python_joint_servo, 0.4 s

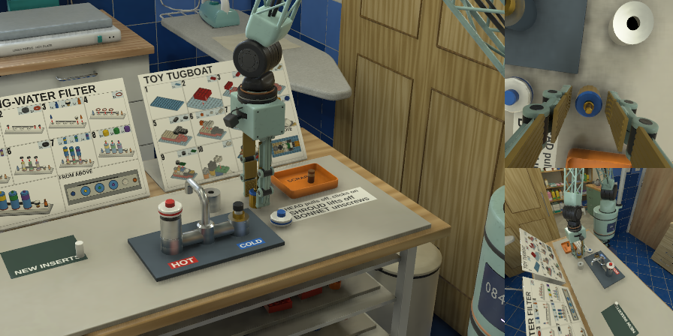R joints 56 40 120 0 21 -56, 394 -546 49, 0 0 -100, -1 -100 0, 50. Torso joints 151. Camera 1171 810 886, -44 -78 -44, -87 49 1
arm.servo_j([0.984, 0.691, 2.090, 0.003, 0.364, -0.974])
arm.gripper.move(0.050)
torso.move(0.151)

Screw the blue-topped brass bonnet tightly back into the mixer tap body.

arm.servo_j([0.984, 0.694, 2.092, 0.003, 0.356, -0.974])
arm.gripper.move(0.010)
